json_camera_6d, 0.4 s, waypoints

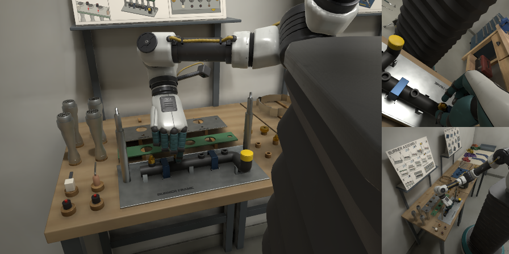R -32 62 642, 1 90 44, 21 43 -88, 8, tips 15 30 124, 15 63 125, 7 43 74, -10 41 66, -21 39 59. Base. Camera 393, -2 -90 -44
{"arm": {"position": [-0.032, 0.062, 0.642], "rotation": [0.977, -0.100, 0.188, 0.213, 0.428, -0.878], "gripper": 0.008, "thumb": [0.015, 0.030, 0.124], "index": [0.015, 0.063, 0.125], "middle": [0.007, 0.043, 0.074], "ring": [-0.010, 0.041, 0.066], "little": [-0.021, 0.039, 0.059]}, "base": [0.000, 0.000, 0.000]}

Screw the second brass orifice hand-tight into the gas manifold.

{"arm": {"position": [-0.033, 0.063, 0.642], "rotation": [1.000, -0.011, -0.016, -0.009, 0.440, -0.898], "gripper": 0.000, "thumb": [0.016, 0.038, 0.122], "index": [0.016, 0.056, 0.123], "middle": [0.007, 0.043, 0.072], "ring": [-0.010, 0.041, 0.064], "little": [-0.021, 0.039, 0.057]}, "base": [0.000, 0.000, 0.000]}
